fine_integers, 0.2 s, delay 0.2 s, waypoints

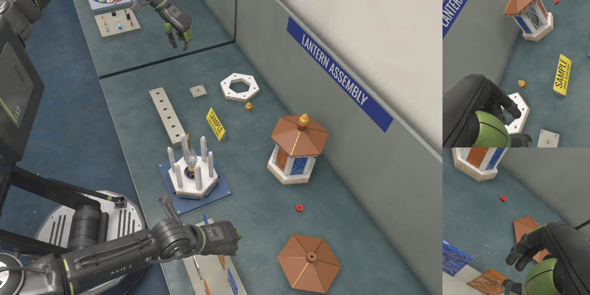R 576 -344 902, 6 2 -100, 95 32 6, 18, tips 15 31 124, 24 63 125, 6 64 125, -10 40 66, -21 39 60. L 500 339 1012, 0 0 -100, -87 50 0, 12, tips 15 -27 125, 15 -66 125, 6 -43 74, -10 -40 66, -22 -39 59. Base. Camera 547 -664 1731, 6 60 -80, 100 -10 0
57602,-34393,90215,18155,25174,828,1775,1504,3057,12446,2378,6313,12512,612,6351,12524,-982,4032,6636,-2132,3914,6006,49977,33865,101158,-15703,27191,-39,1241,1507,-2743,12461,1514,-6642,12529,607,-4325,7421,-974,-4011,6561,-2156,-3929,5930,0,0,0

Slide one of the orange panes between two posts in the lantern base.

57584,-34460,89358,18056,25211,810,1763,1468,3070,12465,2336,6339,12571,610,6279,12544,-994,3976,6640,-2108,3913,6039,49963,33901,101131,-15644,27250,-113,1201,1555,-2789,12454,1515,-6654,12545,598,-4342,7450,-975,-4015,6576,-2106,-3917,5835,33,-49,0
